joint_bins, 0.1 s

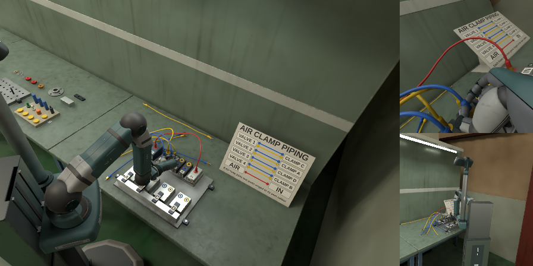R joints -31 60 124 -80 76, 512 320 91, 32 88 -34, 94 -33 4, 0, tips 18 36 106, 18 57 107, 6 45 62. Torso joints 700. Base. Camera 300 -563 1156, 27 66 -70, 95 -30 9

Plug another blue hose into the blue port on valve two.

128 127 129 130 126 0 128 125 130 128 131 130 128 128 128 128 128 128 128
